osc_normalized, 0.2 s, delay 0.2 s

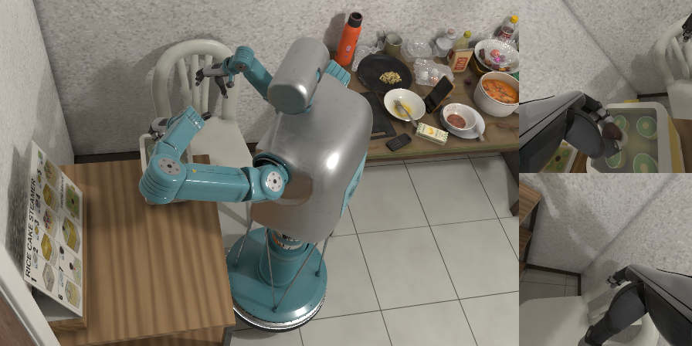R 480 -200 133, 0 0 -100, 100 0 0, 96, tips 15 -12 123, 21 106 124, 4 106 125. L 437 166 235, -1 0 -100, -100 9 1, 29, tips 15 -21 125, 25 -65 126, 7 -66 126. Base. Camera -186 1049 1624, 18 -55 -81, -88 -46 12

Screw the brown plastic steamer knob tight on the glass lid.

[0.000, 0.000, 0.000, 0.000, 0.000, 0.000, -1.00, 0.000, 0.000, 0.000, 0.000, 0.000, 0.000, 0.000, 0.000, 0.000, 0.003, 0.000, 0.000, -0.003, -0.002, -0.466, 0.75, 0.006, -0.039, -0.010, -0.005, 0.021, -0.005, -0.003, 0.011, -0.004, 0.000, 0.000, 0.000]
